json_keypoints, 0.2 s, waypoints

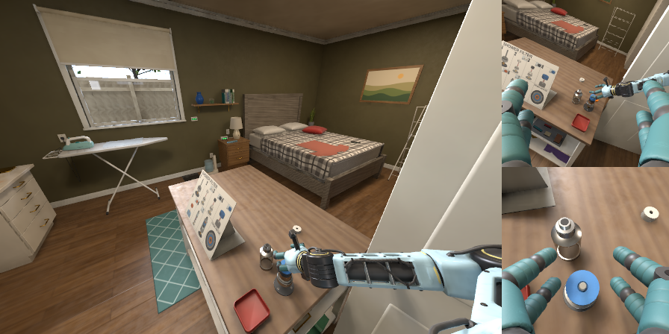R 463 -340 967, 72 -12 -69, -10 -99 7, 56, tips 18 -36 131, 19 36 131, -19 36 131, -19 -35 131. L 379 182 1381, 41 -87 -27, -83 -48 28, 112, tips 19 66 131, 19 -66 131, -19 -66 131, -19 66 131. Base. Camera 136 -40 1517, 82 -39 -42, -43 -90 0
{"right": {"points": [376.5, -325.6, 1049.8, 466.4, -302.0, 964.8, 459.0, -377.6, 970.1], "thumb": [18.0, -36.4, 130.7], "index": [18.6, 35.9, 131.1], "middle": [-18.6, 35.8, 130.8], "ring": [-18.6, -35.5, 131.0]}, "left": {"points": [329.8, 286.7, 1412.7, 324.5, 150.6, 1398.7, 434.2, 213.8, 1362.5], "thumb": [18.6, 66.1, 131.0], "index": [18.6, -66.2, 131.0], "middle": [-18.6, -66.2, 131.0], "ring": [-18.6, 66.2, 131.0]}, "base": [0.0, 0.0, 0.000]}

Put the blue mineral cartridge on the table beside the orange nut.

{"right": {"points": [373.3, -325.1, 1028.8, 467.3, -300.7, 948.6, 456.4, -376.6, 949.4], "middle": [-18.6, 35.3, 130.9], "ring": [-18.6, -35.3, 130.8]}, "left": {"points": [329.6, 286.6, 1412.5, 324.4, 150.5, 1398.7, 434.1, 213.7, 1362.5]}}
